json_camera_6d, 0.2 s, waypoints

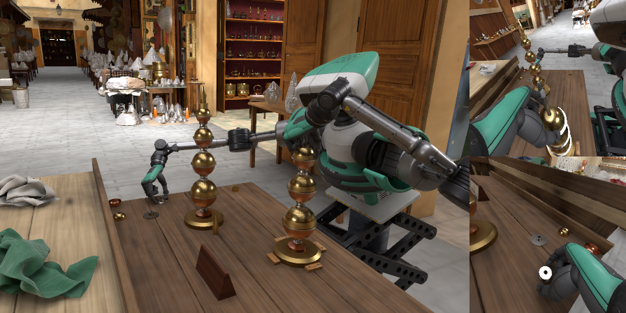R -293 166 1388, 33 94 2, -57 22 -79, 25, tips 15 19 125, 15 74 125, 6 43 74, -10 40 66, -21 39 60. L 188 -13 960, 24 77 59, 82 17 -55, 34, tips 16 -13 125, 15 -79 125, 7 -45 63, -10 -42 56, -22 -42 51. Base. Camera 578, 2 -96 -29
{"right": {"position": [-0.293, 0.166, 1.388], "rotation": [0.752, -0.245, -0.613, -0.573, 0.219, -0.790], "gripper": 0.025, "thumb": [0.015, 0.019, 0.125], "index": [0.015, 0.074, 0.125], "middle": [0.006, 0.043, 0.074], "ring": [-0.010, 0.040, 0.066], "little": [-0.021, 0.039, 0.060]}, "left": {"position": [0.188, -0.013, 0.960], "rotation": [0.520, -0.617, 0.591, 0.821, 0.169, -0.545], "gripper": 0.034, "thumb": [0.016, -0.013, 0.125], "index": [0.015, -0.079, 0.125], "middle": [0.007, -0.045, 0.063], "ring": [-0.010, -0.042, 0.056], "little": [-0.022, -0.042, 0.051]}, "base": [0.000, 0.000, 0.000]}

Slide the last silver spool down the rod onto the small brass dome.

{"right": {"position": [-0.293, 0.166, 1.388], "rotation": [0.751, -0.245, -0.613, -0.573, 0.219, -0.790], "gripper": 0.019, "thumb": [0.015, 0.025, 0.125], "index": [0.015, 0.069, 0.125], "middle": [0.006, 0.043, 0.074], "ring": [-0.010, 0.040, 0.066], "little": [-0.021, 0.038, 0.059]}, "left": {"position": [0.188, -0.012, 0.960], "rotation": [0.519, -0.617, 0.592, 0.821, 0.168, -0.546], "gripper": 0.019, "thumb": [0.016, -0.020, 0.124], "index": [0.015, -0.072, 0.124], "middle": [0.007, -0.045, 0.063], "ring": [-0.010, -0.043, 0.056], "little": [-0.021, -0.041, 0.051]}, "base": [0.000, 0.000, 0.000]}
